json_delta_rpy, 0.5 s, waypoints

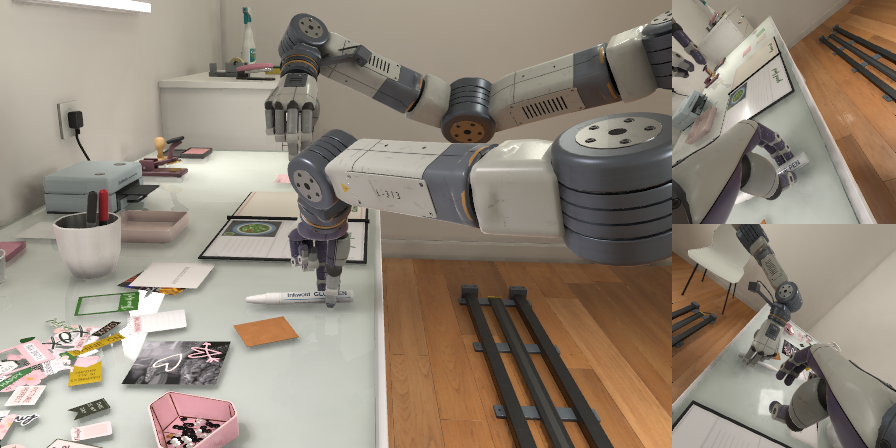R 625 -278 173, 1 17 -98, 18 97 17, 30, tips 15 25 124, 23 69 125, 6 69 125, -10 40 66, -22 39 60. L 594 -118 15, 1 0 -100, -3 100 0, 12, tips 15 -33 125, 23 -60 125, 6 -60 125, -10 -43 56, -22 -42 51. Camera 654 668 351, -8 -95 -29, -100 8 1

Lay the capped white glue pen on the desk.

{"right": {"position": {"x": 0.3, "y": 0.2, "z": -0.1}, "thumb": {"thumb_x": -0.1, "thumb_y": 0.1, "thumb_z": 0.0}, "index": {"index_x": 0.0, "index_y": -0.1, "index_z": 0.0}, "middle": {"middle_x": 0.0, "middle_y": 0.1, "middle_z": 0.0}, "ring": {"ring_x": 0.0, "ring_y": -0.1, "ring_z": 0.0}, "little": {"little_x": 0.2, "little_y": 0.0, "little_z": 0.1}}, "left": {"position": {"x": 0.0, "y": 0.0, "z": -0.3}, "grip": 0.20, "thumb": {"thumb_x": 0.2, "thumb_y": 5.1, "thumb_z": 0.0}, "index": {"index_x": 0.4, "index_y": -4.4, "index_z": 0.3}, "middle": {"middle_x": 0.2, "middle_y": -4.3, "middle_z": 0.2}, "ring": {"ring_x": -0.1, "ring_y": -0.2, "ring_z": -0.1}, "little": {"little_x": 0.3, "little_y": 0.0, "little_z": -0.1}}}
